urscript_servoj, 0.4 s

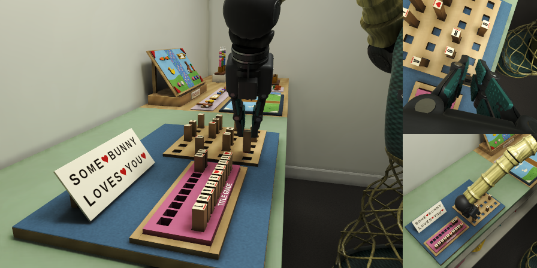R joints 138 -15 34 88 -26 -74 162, 670 115 870, -15 -40 -91, -93 36 0, 15. Torso joints 461. Camera 866 703 1036, -16 -94 -30, -99 16 1
servoj([2.4118, -0.2626, 0.5983, 1.5416, -0.4598, -1.2895, 2.8214])
rq_move(221)
set_torso([0.461])

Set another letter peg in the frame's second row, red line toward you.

servoj([2.4483, -0.2130, 0.7126, 1.5782, -0.7741, -1.2004, 2.3115])
rq_move(236)
